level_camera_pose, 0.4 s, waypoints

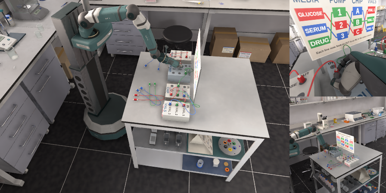R 239 1091 1255, 64 63 44, 57 0 -82, 2, tips 19 34 106, 18 57 108, 7 45 63. Base. Camera 1173, -4 76 65, 100 5 0
R560773564564563544557500418002t500500500i500500500m500500500 B500500500

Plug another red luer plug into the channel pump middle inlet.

R559776564563564545557501418000t501515493i504484489
